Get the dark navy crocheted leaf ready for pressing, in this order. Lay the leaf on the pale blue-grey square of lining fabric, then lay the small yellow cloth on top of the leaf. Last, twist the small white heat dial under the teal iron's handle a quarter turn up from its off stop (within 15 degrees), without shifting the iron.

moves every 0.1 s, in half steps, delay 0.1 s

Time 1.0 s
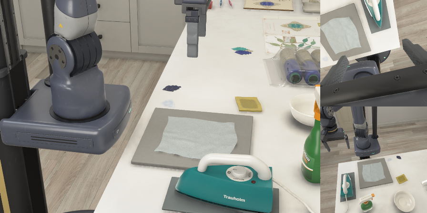C528 R512596496499600500479500402110e446529548

hold
R499506517500504500500
R497518546500510500500
R496528570500516500500
R494534583500518500500
R494536590500520500500
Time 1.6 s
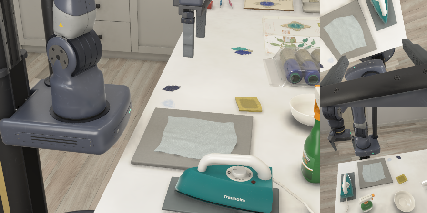C528 R512601507499600500471500404110e442529552

R496538594502522499491
R496538594502522499500
R495538592502520499486
R496538594502520499500
R494538595502522499492
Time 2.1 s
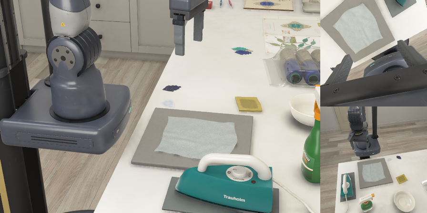C528 R510611533499600500452500412093e433529557

R494538595502522499500
R496538594502520499491
R497538595503520501500
R496538594503522501491
R496538594502522499500
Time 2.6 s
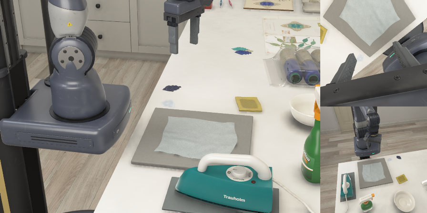C528 R508622559499600500436499423072e431529555

R496538594502520499492
R497538593502520499500
R497538593503522501492
R496538594503522501500
R497538595502522499493
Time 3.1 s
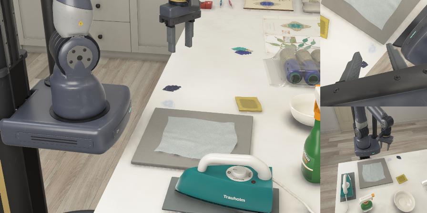C528 R507633585500600499421499438051e440529556

R497540595502522499500
R497542593503520501500
R498546590503520501500
R497552588503522501500
R498556583502518499500
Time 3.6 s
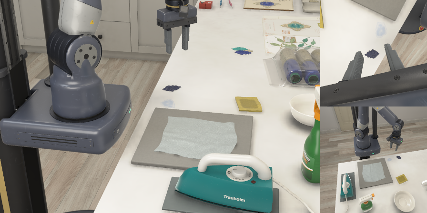C528 R505645610500600500411500455044e453531567

R499560573502514499500
R498558559
R500554542
R500538523
R501516509
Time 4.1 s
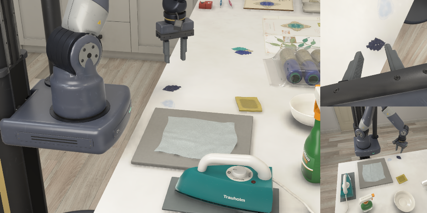C528 R505660626500600499407500463044e465538584

hold
R499498498
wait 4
R501498497
hold
R499498498
hold
R497508502500502500500
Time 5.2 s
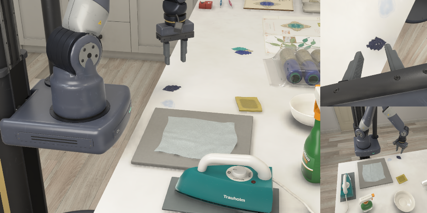C528 R505661627500600500407500462044e466538585

R492542514
R488576526
R487588529500502500500
R488584523
R492570514501502502500
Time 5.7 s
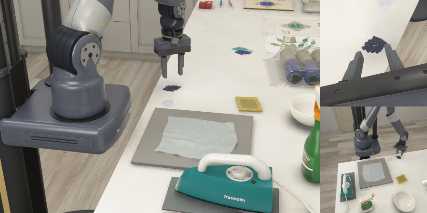C528 R502677632500600500407500464044e472545595

R497552507
R500526500
R499510498
R499504498
R499504498
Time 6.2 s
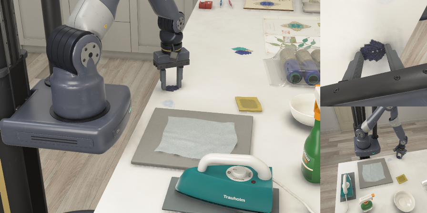C528 R502687633499600500406499465044e477553603

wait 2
R499504498500500500490
R500504500
R502504499500500500490
R502504499500500500490
R502504499500500500490
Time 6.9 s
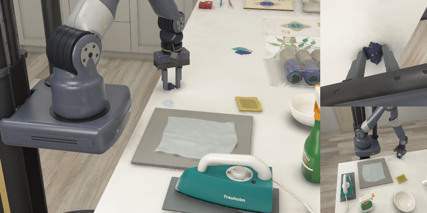C528 R502687634500600500406500465034e477553603

R502502499500500500490
R501504497500500500490
R501504497500500500490
R501504497500500500492
R501504497500500500493
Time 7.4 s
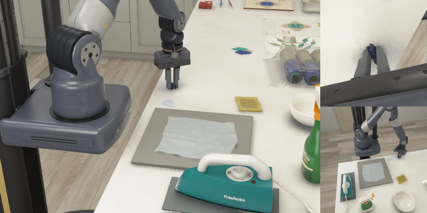C528 R502687634500600500406500465010e477553603

hold
hold
R501468490
R503436477498502501500
R508426451500506500495
R512436427500508500500
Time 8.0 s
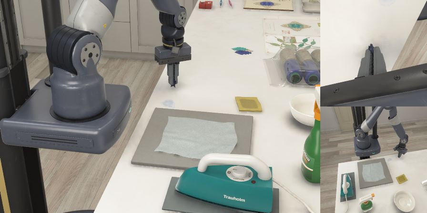C528 R503681632500600500406500465004e475549599

R517460408500508500500
R518482398499508498500
R520494394497508499500
R521498392498510501500
R521500392500510500500
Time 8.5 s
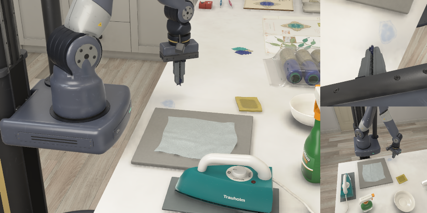C528 R508671608500600500404500473003e472540581

R519498393499508498500
R519498393497508499500
R520500390497510499500
R519500393497510499500
R521502392499508498500
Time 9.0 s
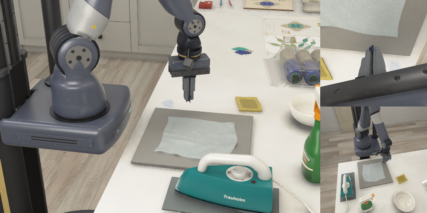C528 R514671579499600500402499481003e475537567

R520510394499508498500
R520522397497510499500
R515536421
R510548447498504501500
R507546473
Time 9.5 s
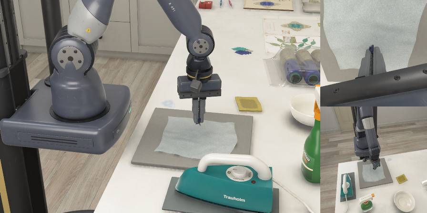C528 R519675552500600500401500489003e482540554

R504536488
R501518495
R499504498
hold
hold
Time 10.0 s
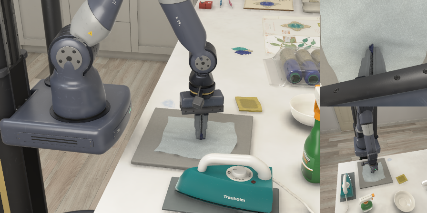C528 R520683548499600499401499490003e490545551

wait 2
R499500498
R499502498
R500504500
R500504500
R499504498
R497504499
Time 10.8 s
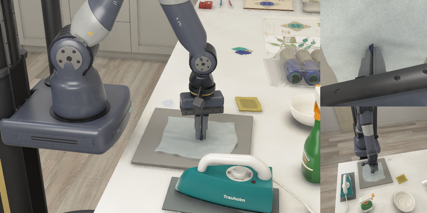C528 R520684548499600499401499490003e490545551

R498498501
hold
R499500498
hold
hold
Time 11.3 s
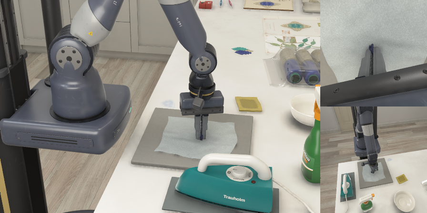C528 R520684548499600499401499490003e490545551

hold
R497500499500500500513
R497500499500500500527
R496500500
R496500500502500499531
hold
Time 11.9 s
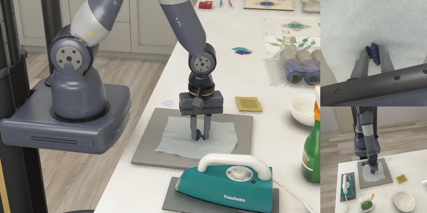C528 R519684549499600499401499489027e490545551

R496498498
hold
R497500499
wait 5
R498500501
hold
hold
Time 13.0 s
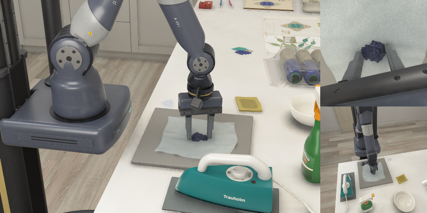C528 R519684549500600500401500490045e490545551

hold
R498468501
R500434504499502498500
R509416515
R523416530500502500497
R542432550501504502500
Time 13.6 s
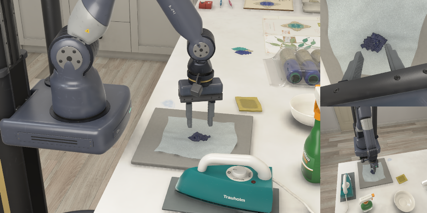C528 R520672550501600499400501490045e479539553

R554458566501504502495
R563478577500504500500
R564492578500504500495
R565498580
R566498579502502499495
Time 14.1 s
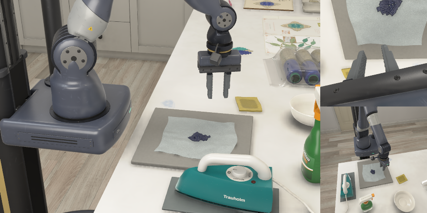C528 R534662568500600499400500494032e479539561

R565496577502504499500
R564496578
R563498577502502499500
R562498575502504499500
R554498566
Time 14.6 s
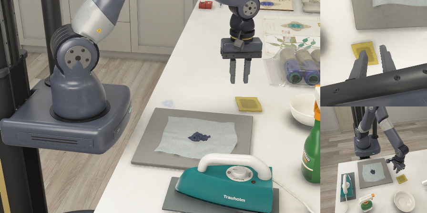C528 R552661590500600499400500497027e491547572

R541496552501502497500
R522496529
R507498508
hold
hold
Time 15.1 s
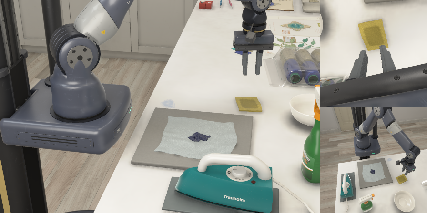C528 R562661602500600499400500499027e496553577

hold
hold
hold
R498496497
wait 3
R493520500
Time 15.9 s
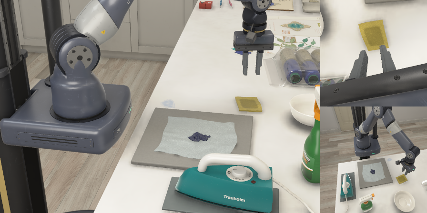C528 R562661602501600499400501498027e496553577

R485558502501502502500
R479586503
R479590503
R482578501
R491562501
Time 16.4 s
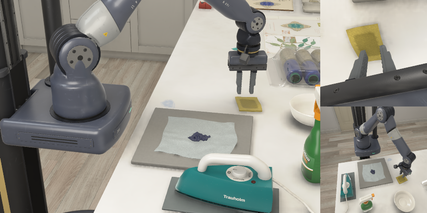C528 R558679603499600500400499499027e501559580

R496540500
R497518499
R499508498
R499506498500500500497
hold
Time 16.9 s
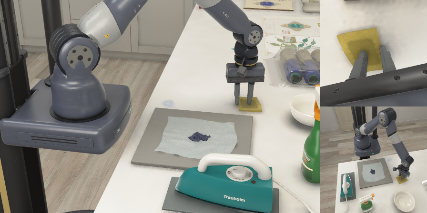C528 R557687603500600500400500499027e505564582

hold
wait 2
R496504498501500502490
R499504498
R499504498500500500492
R501504497500500500493
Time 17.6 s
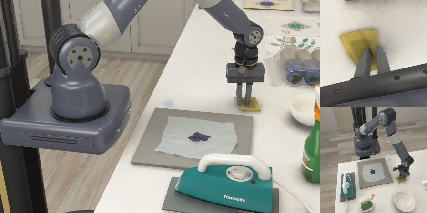C528 R557687603500600500400500499014e505564582

hold
R501504497
hold
hold
hold
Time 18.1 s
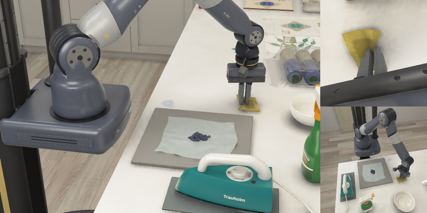C528 R558687603500600500400500499006e505565582

R497478495
R493456492
R490438487500498500500
R487432482498492501500
R483438480494482501500
R477452474490472503500
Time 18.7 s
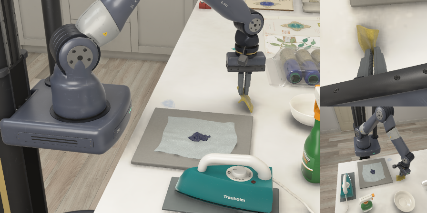C528 R556675601499600500400499497006e500557579

R471466468490466506500
R467476461491466508500
R464486456491466508500
R461494455491468508500
R463498457491468508500
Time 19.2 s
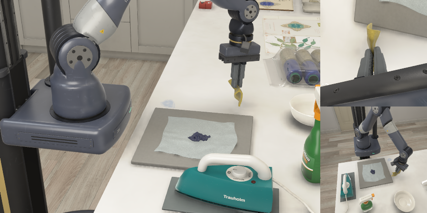C528 R549667592495599490406493468006e493550576

R463500457492466510500
R464500456492466510500
R463498454492468510500
R461498455493468511500
R463500457493468511500
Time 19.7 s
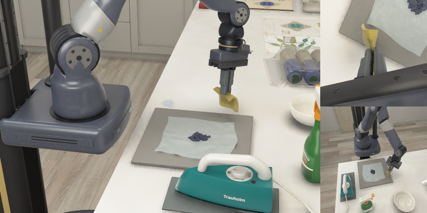C528 R539667580492598481421481441006e489546573

R463500457493468511500
R464500456494470513500
R466504455494470513500
R466508455494470513500
R468512454494470513500
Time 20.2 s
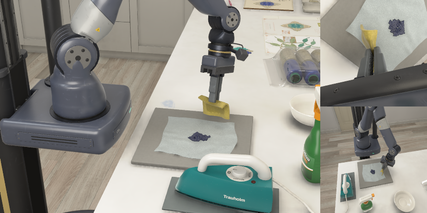C528 R529667568488595472445470422005e486544570

R470516455494474513500
R473520455495484508500
R476524456
R481526460500500500500
R483526464
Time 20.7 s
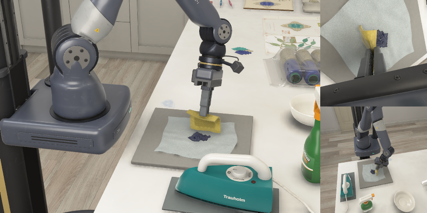C528 R522672556486593465463463415005e488544567

R485524467
R487520471
R491512482
R496502493500500500529
hold
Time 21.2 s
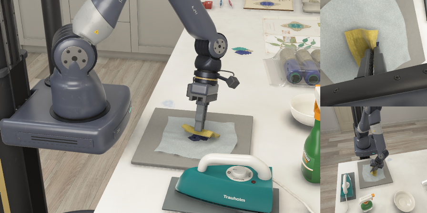C528 R518678548485593466463463415005e492547563

R500498500
hold
hold
hold
hold
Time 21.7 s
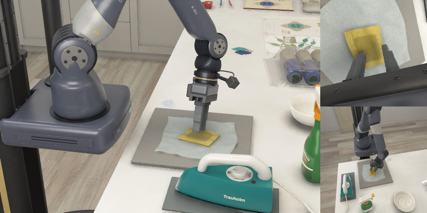C528 R518678548485593466463463415034e492546563

hold
R499466498500500500509
R499430498
R498408497504494500500
R500402493510490501500
R504406476513486499500
